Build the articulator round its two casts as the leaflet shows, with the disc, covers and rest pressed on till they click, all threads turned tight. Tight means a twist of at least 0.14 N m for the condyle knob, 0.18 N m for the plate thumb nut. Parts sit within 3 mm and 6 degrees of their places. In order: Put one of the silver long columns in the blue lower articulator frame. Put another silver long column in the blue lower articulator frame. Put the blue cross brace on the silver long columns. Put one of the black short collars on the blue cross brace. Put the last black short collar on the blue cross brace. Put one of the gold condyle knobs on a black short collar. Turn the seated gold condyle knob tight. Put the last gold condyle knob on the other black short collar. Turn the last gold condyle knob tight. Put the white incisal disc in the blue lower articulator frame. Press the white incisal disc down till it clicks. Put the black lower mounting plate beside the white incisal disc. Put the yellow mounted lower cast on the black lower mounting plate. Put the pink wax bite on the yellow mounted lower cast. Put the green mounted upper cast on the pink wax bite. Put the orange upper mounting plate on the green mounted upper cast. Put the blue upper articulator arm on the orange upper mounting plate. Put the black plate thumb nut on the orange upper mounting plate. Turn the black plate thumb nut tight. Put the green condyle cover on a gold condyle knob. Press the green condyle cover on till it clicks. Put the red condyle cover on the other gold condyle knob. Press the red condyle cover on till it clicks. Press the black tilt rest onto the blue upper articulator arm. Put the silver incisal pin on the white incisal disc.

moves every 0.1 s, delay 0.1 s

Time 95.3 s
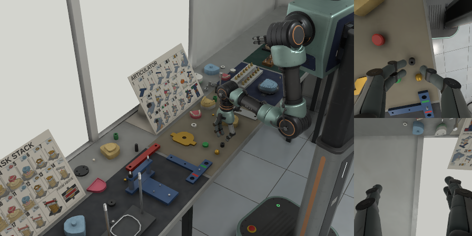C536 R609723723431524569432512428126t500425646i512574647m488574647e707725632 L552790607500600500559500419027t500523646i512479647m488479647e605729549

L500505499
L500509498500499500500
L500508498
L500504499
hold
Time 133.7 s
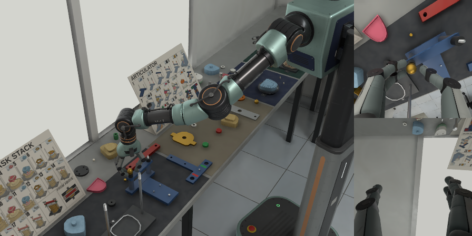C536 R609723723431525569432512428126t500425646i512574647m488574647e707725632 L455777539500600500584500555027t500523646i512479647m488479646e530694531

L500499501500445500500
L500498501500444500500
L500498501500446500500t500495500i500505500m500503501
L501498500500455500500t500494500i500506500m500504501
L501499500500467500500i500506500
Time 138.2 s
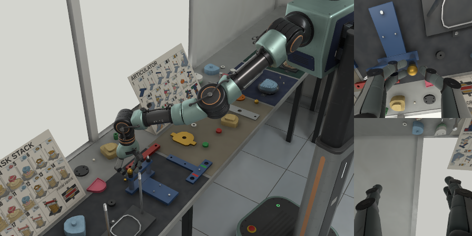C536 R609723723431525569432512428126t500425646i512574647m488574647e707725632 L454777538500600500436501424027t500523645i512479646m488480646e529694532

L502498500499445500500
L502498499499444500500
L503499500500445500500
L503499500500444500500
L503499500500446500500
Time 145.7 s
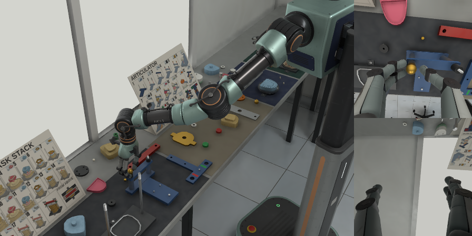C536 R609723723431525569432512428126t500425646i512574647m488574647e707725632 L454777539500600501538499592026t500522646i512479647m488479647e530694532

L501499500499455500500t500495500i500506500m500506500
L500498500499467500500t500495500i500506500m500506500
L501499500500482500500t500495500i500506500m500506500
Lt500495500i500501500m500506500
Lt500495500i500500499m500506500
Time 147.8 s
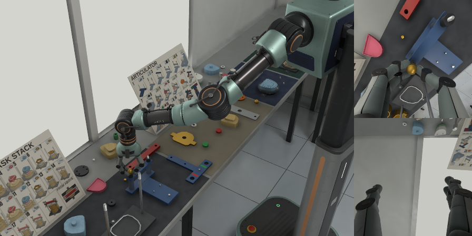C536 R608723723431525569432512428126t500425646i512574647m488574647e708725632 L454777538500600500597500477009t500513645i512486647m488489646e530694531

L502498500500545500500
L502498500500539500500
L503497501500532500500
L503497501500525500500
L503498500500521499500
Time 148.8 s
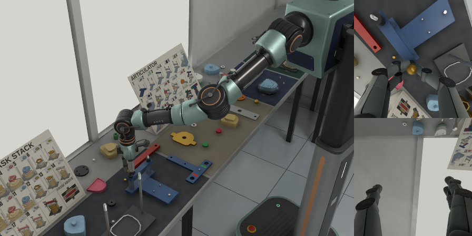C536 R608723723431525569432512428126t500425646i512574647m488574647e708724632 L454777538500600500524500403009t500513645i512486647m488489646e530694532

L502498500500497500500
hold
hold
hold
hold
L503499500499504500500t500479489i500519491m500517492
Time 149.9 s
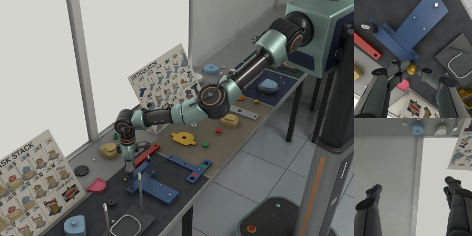C536 R609723723431525569432512428126t500425646i512574647m488574647e707725632 L454778538500600500503500400009t500514645i512486647m488489646e530694532

L502499499500516500500
hold
hold
L501499499499506500500
L501499499499512500500
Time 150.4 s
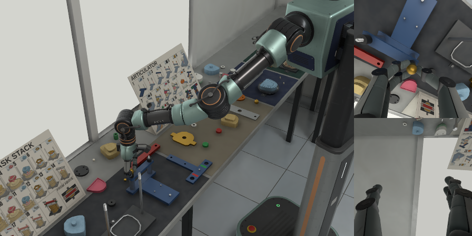C536 R609723723431525569432512428126t500425646i512574647m488574647e707725632 L454778538500600500485500401008t500513645i512486647m488489646e530694532

L501499500500514500500
L501499500500513500500
L501499500500509501500
hold
hold
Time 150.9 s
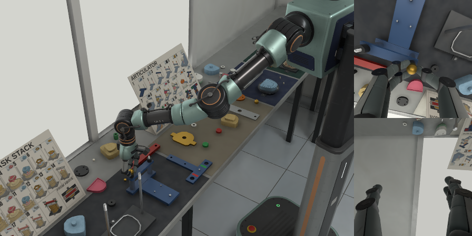C536 R609723723431525569432512428126t500425646i512574647m488574647e707725632 L454778538500600500465500406008t500513645i512486647m488489646e530694532

L501499500500506500500
L501499500500512500500
L501499500500514500500
L501499500500513500500
L501499500499509500500
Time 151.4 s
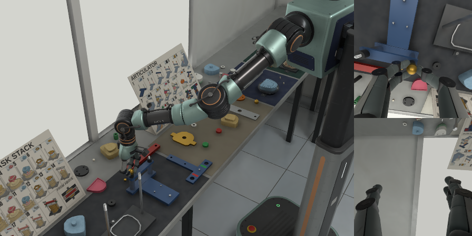C536 R609723723431525569432512428126t500425646i512574647m488574647e707725632 L454778538500600500451500413008t500513645i512486647m488489646e529694533

hold
hold
L501499499500506500500
L501499500500512500500
L501499500500514501500
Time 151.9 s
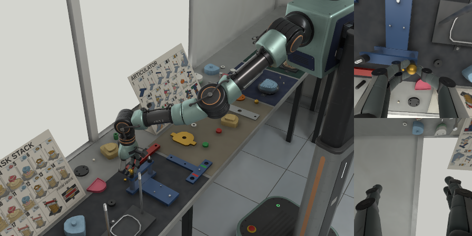C536 R609723723431525569432512428126t500425646i512574647m488574647e707725632 L454778538501600499442500419008t500513645i512486647m488489646e529694533

L502499500500513501500
L502499499500508500500
hold
L501499500500501500500
hold
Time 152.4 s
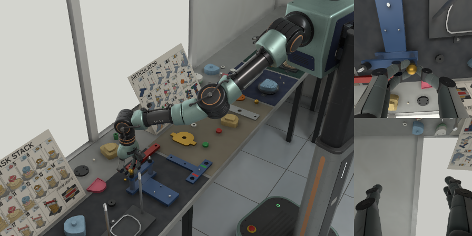C536 R609723723431525569432512428126t500425646i512574647m488574647e707725632 L454778538500600500431500428008t500513645i512486647m488489646e529694533

hold
hold
hold
L502499499500506500500
L501499499500511500500
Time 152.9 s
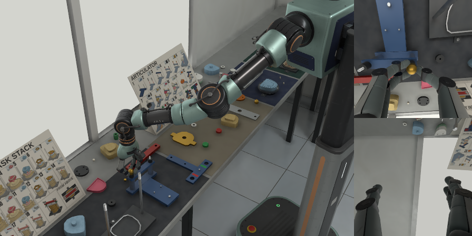C536 R609723723431525569432512428126t500425646i512574647m488574647e707725632 L454778538500600500430500429008t500513645i512486647m488489646e529694533

L501499500500512501500
L501499500500512501500
L501499500500508500500i500525488m500519491
hold
hold
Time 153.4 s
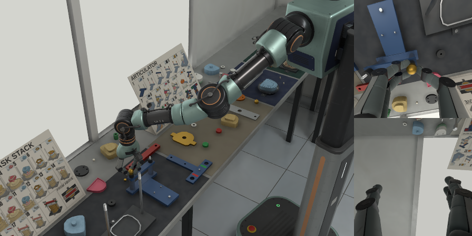C536 R609723723431525569432512428126t500425646i512574647m488574647e707725632 L454778538500600500419500442008t500513645i512486647m488489646e529694533

Lt500479490i500519492m500514494
Lt500493497i500507498m500505498
Lt500501500i500499500m500499500
Lt500502500i500498500m500498500
Lt500503500i500497500m500497500
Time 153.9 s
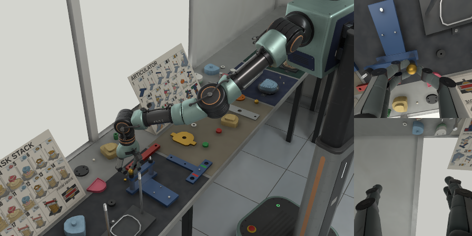C536 R609723723431525569432512428126t500425646i512574647m488574647e707725632 L454778538500600500419500442012t500515645i512484647m488488646e529694533

L502500499t500504500i500497500m500496500
Lt500507500i500494499m500491500
Lt500505500m500490500
Li500497499m500493500
Li500499500m500498500
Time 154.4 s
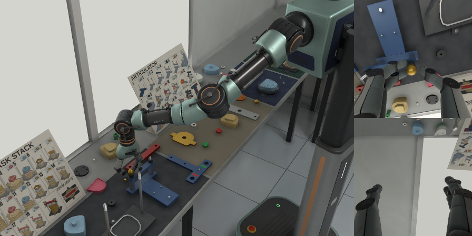C536 R609723723431525569432512428126t500425646i512574647m488574647e707725632 L454778538500600500419500442027t500522645i512478646m488479646e529694533

L501496500t500501500m500500501
L501484500
L501473501t500501500
L503470503500499501500
L506472507500498500500
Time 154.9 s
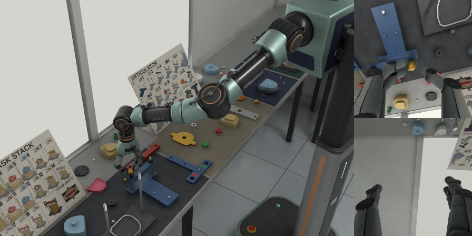C536 R609723723431525569432512428126t500425646i512574647m488574647e707725632 L454771538500600500419500442029t500523645i512478646m488477647e530689527

L510478515500496500500
L513483523500493500500
L518490531500491500500
L522494538501489500500
L525500543501487500500
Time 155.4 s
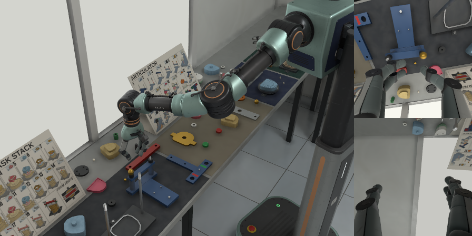C536 R609723723431525569432512428126t500425646i512574647m488574647e707725632 L460762550500600499426499433029t500523645i512478646m488478647e532684520

L526503547500486500500
L526507548500486499500
L526508548501486500500
L526508547501486500500
L527508546500486500500
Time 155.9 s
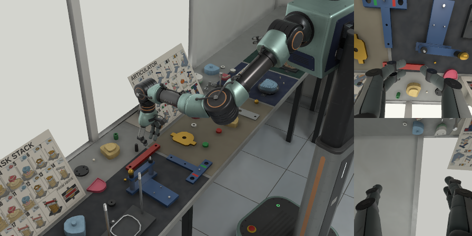C536 R609723723432525569432512428126t500425646i512574647m488574647e707725631 L474766574500600499445499416029t500523645i512478646m488478647e536698527

L527509548500485500500
L527508548500485500500
L527508547500486500500
L527509547500487500500
L527509548500486500500
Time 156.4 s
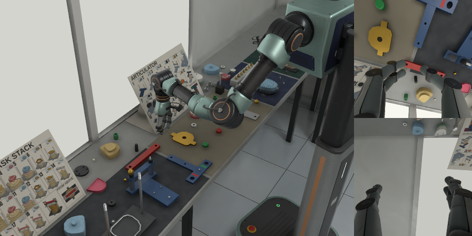C536 R609723723432525569432512428126t500425646i512574647m488574647e707725631 L488771600500600499469499405029t500523645i512478646m488478647e546717547

L527508548500486500500
L526508547500486501500
L527509548500486500500
L527509547500486500500
L527509547500486500500
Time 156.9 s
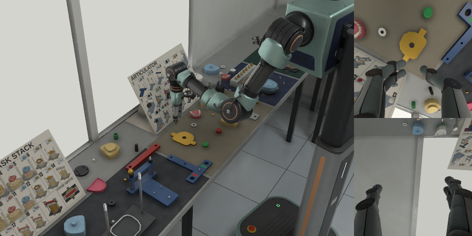C536 R609723723432525569432512428126t500425646i512574647m488574647e707725631 L502776625500600499495499400029t500523645i512478646m488478647e559727572

L525509545500486501500
L524508543501487501500
L520506535501490500500
L514504525500493500500
L507502512500496500500
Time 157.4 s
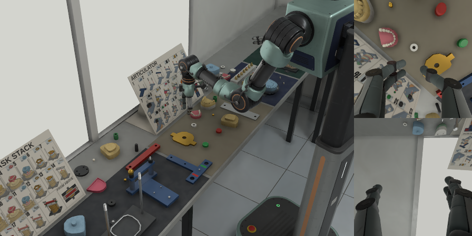C536 R609723723431525569432512428126t500425646i512574647m488574647e707725631 L514780647500600499517499401029t500523645i512478646m488478647e568726590

L503500504
hold
hold
hold
hold
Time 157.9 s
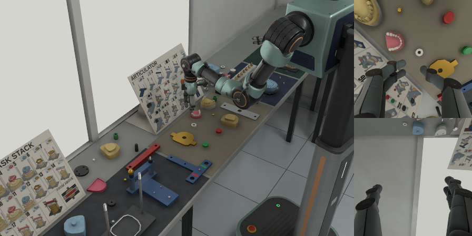C536 R609723723431525569432512428126t500425646i512574647m488574647e708725631 L515781649500600499520499402029t500523645i512478646m488478647e569726591

L500500498
L499500498
hold
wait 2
B499497498
B494490491
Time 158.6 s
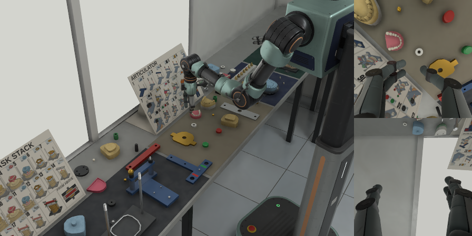C536 R609723723431525569432512428126t500425646i512574647m488574647e708725631 L515781649500600499519499402029t500523645i512478646m488478647e569726591

B487479480
B480468471
B474458463
B470451456
B467447452
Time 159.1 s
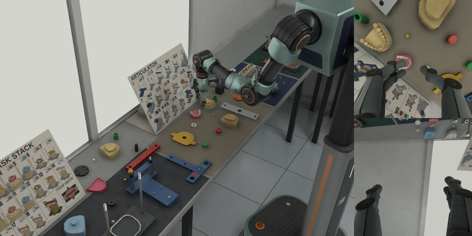C536 R639723729438525575425512435126t500425646i512574647m488574647e733724628 L538781664500600499510499400029t500523645i512478646m488478647e590726603

B465445449
B467448451
L498500498 B468450453
B471455458
B476463465
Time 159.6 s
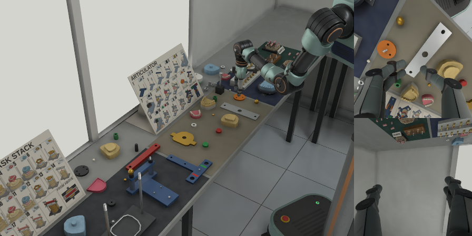C536 R697723733453524585415512449126t500425646i512574647m488574647e769724616 L586781687500600499492499400029t500523645i512478646m488478647e624726617

B483471473
B490483484
hold
hold
hold
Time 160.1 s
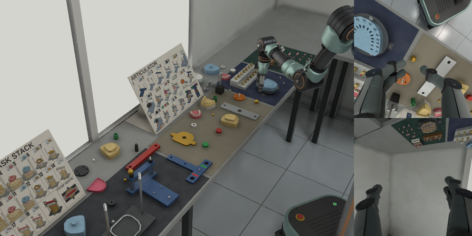C536 R719723731459524588411512455126t500425646i512574647m488574647e779725611 L605781693499600499485499401029t500523645i512478646m488478647e635726620

hold
hold
hold
hold
hold
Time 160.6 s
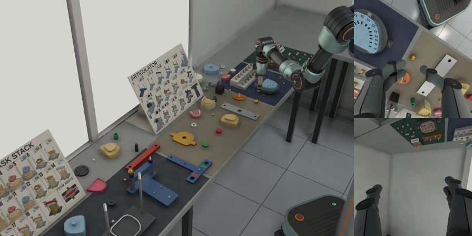C536 R718723731459524588412512455126t500425646i512574647m488574647e779724611 L604781693500600499485499401029t500523645i512478646m488478647e635726620

hold
hold
L500511498501500500500
L500522497501499500500
L499525496501499499500
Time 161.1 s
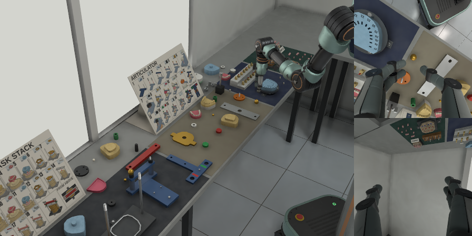C536 R718723731459525588412512455126t500425646i512574647m488574647e779725611 L604785693500600500485500401029t500523645i512478646m488478647e635727619

L498520497502499499500
L499511498
L500505498
hold
hold
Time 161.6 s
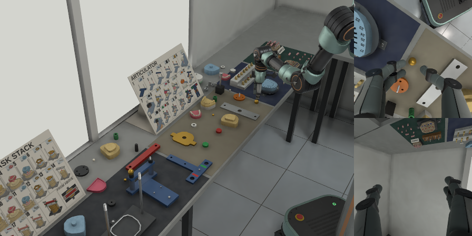C536 R717723731459525588412512455126t500425646i512574647m488574647e779725611 L603792692501600501486501401029t500523645i512478646m488478647e634727618

hold
hold
hold
L501510500499500501500
L501520500
L501522500
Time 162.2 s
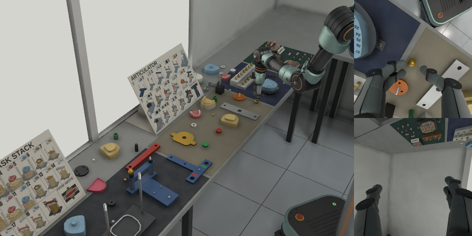C536 R718723731459525588412512455126t500425646i512574647m488574647e779725611 L604796692500600500486500401029t500523645i512478646m488478647e634726619

L500518500
L500510499
L500503499
hold
Lt500497500i500504500m500505499
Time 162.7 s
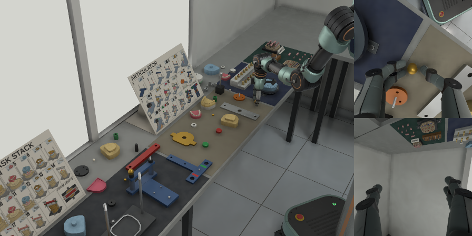C536 R718723731459524588412512455126t500425646i512574647m488574647e779725611 L604802692500600500486500401029t500523645i512478646m488478647e634726620

Lt500496500m500506499
Lt500496500i500505500
Lt500496500i500505500m500505500
Lt500496500i500505500m500504500
Lt500496500i500505500m500504500
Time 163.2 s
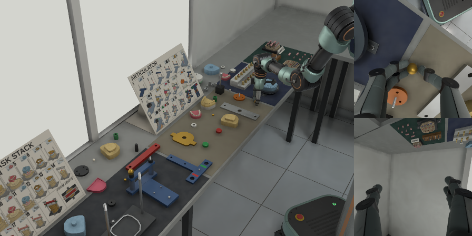C536 R718723731459525588412512455126t500425646i512574647m488574647e779725611 L604802692500600500486500401017t500518645i512484646m488484646e634726620

Lt500501500i500505500m500499500
Lt500497499i500503499m500503499
Lt500488496i500508497m500509497
Lt500484494i500509496m500512496
Lt500488495i500508497m500509497
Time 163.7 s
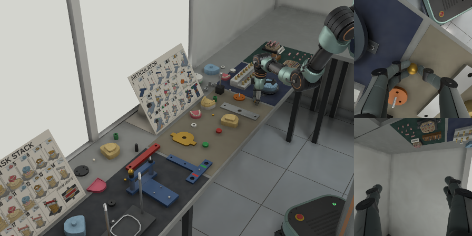C536 R718723731459525588412512455126t500425646i512574647m488574647e779725611 L604802692500600500486500401012t500515645i512487646m488486646e634726620

Lt500487494i500510496m500510496
hold
hold
L500499499
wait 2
L500486499
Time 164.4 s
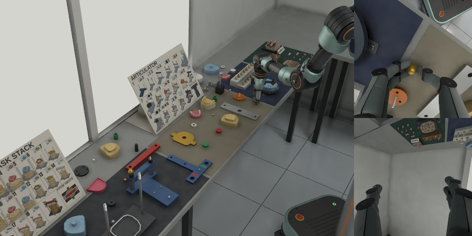C536 R718723731459525588412512455126t500425646i512574647m488574647e779725611 L604802692500600500486500401011t500515645i512487646m488486646e634726620

L499472499500498501500
L495466500500493500500
L490469500500487500500t500487494i500511495m500511495
L485472501500481500500t500485493i500513494m500513495
L482477502500477500500t500483492i500514494m500514494
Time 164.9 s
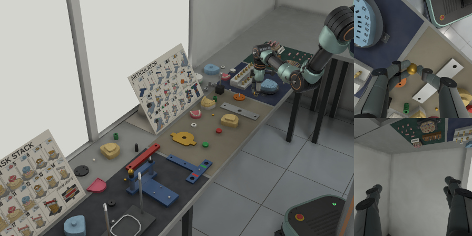C536 R718723731459524588412512455126t500425646i512574647m488574647e779725611 L600787693499600501504501400011t500515644i512487646m488487646e632726619

L478480502500472500500i500514494m500514494
L476482502500469499500t500482492
L474484502500466500500
L474486502500465500500
L475487502500466500500
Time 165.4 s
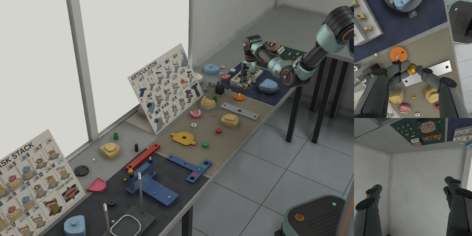C536 R717723731459525588412512455126t500425646i512574647m488574647e779725611 L587778695500600500558500419010t500514644i512487646m488487646e622722623

L473487502500465500500
L473487502501465500500
L474487502501465500500
L474487502500466500500
L474487503500466500500
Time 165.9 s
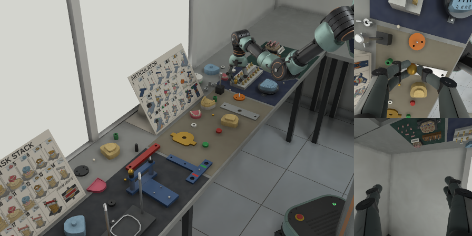C536 R717723731459525588412512455126t500425646i512574647m488574647e779724611 L572772696500600500595500469010t500514644i512487646m488487646e611715627

L475487503500466500500
L476488502500467500500
L481490501501474501500
L486492501501481501500
L494495500500490500500
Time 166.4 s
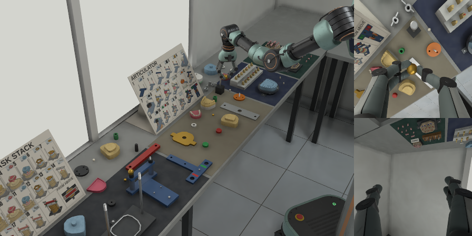C536 R717723731459525588412512455126t500425646i512574647m488574647e779724611 L561767698500600500598500520010t500514644i512487646m488487646e605709631

hold
hold
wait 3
L502499499
hold
hold
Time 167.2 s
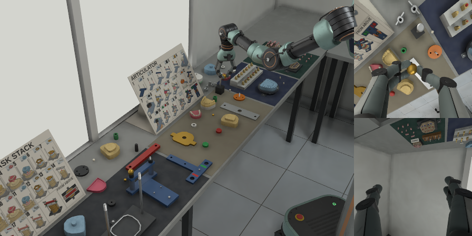C536 R717723731459525588412512455126t500425646i512574647m488574647e779724611 L561767698500600500597500523010t500514644i512487646m488487646e604708631

hold
B501501503
B503505511
B507512523
B510519535
B513525546
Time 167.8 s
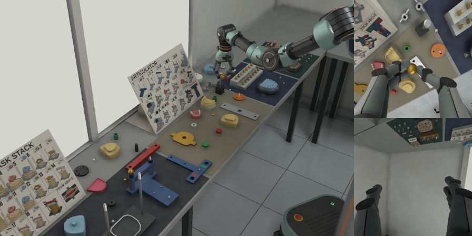C536 R709723732455524586414512451126t500425646i512574647m488574647e773725616 L554766692499600500596501528010t500514644i512487646m488487646e598708626

B515530557
B517534564
B519538571
B520540574
B520541577
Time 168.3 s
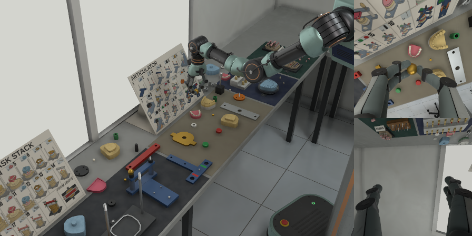C536 R657723729436525573427512433126t500425646i512574647m488574647e746724632 L515767654500600500587500549010t500514644i512487646m488487646e573708598

B520541578
B520541578
B519539573
B518537569
B516533562
